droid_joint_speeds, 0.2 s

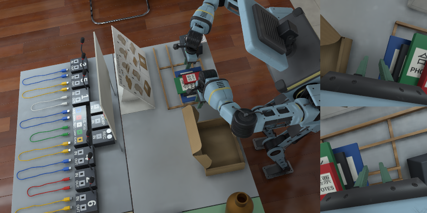R joints 139 54 -108 112 85 -75 59, 534 -270 872, 23 -1 -97, -1 -100 0, 31. L joints 131 11 -99 94 85 -81 85, 530 -11 871, 23 0 -97, 3 -100 1, 31. Torso joints 330. Base. Camera 752 989 2407, -1 -56 -83, -98 17 -10

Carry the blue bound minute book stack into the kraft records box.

[0.23, 0.10, -0.06, 0.79, -0.07, -0.11, 0.71, 0.68, 0.21, 0.34, -0.03, 0.91, 0.08, -0.04, 0.51, 0.68, -0.001, 0.000, 0.000, 0.00]
